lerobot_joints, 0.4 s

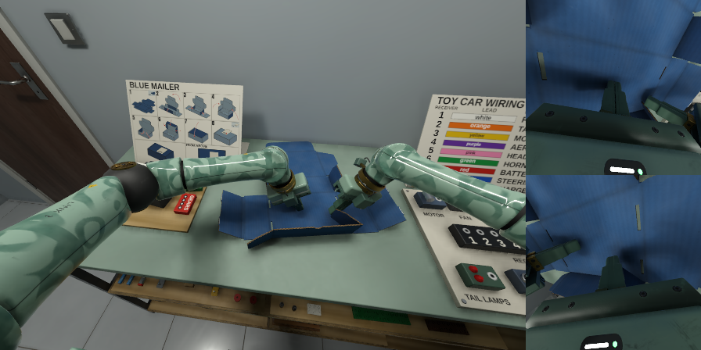R joints 76 40 -79 86 118 -84 53, 522 -151 834, -8 42 -91, 19 -89 -42, 0. L joints 77 14 -86 79 93 -69 94, 533 -51 818, 10 -43 -90, 17 -88 44, 0. Torso joints 282. Base. Head 8 46. Camera 169 10 1318, 69 10 -72, 14 -99 0
{"right_j1.pos": 76.1, "right_j2.pos": 40.0, "right_j3.pos": -79.4, "right_j4.pos": 86.2, "right_j5.pos": 118.3, "right_j6.pos": -83.8, "right_j7.pos": 52.9, "right_grip.pos": 0, "left_j1.pos": 77.1, "left_j2.pos": 14.0, "left_j3.pos": -85.9, "left_j4.pos": 79.3, "left_j5.pos": 93.2, "left_j6.pos": -68.8, "left_j7.pos": 93.9, "left_grip.pos": 0, "t1.pos": 281.9, "forward.pos": 0.0, "left.pos": 0.0, "turn_left.pos": 0.0, "pan.pos": 8.2, "tilt.pos": 45.7}

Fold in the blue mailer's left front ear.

{"right_j1.pos": 80.4, "right_j2.pos": 34.7, "right_j3.pos": -83.1, "right_j4.pos": 84.3, "right_j5.pos": 109.9, "right_j6.pos": -85.8, "right_j7.pos": 60.0, "right_grip.pos": 14, "left_j1.pos": 85.2, "left_j2.pos": 23.6, "left_j3.pos": -86.8, "left_j4.pos": 98.5, "left_j5.pos": 100.0, "left_j6.pos": -78.4, "left_j7.pos": 108.6, "left_grip.pos": 5, "t1.pos": 282.3, "forward.pos": -0.1, "left.pos": 0.1, "turn_left.pos": 0.0, "pan.pos": 8.2, "tilt.pos": 45.7}
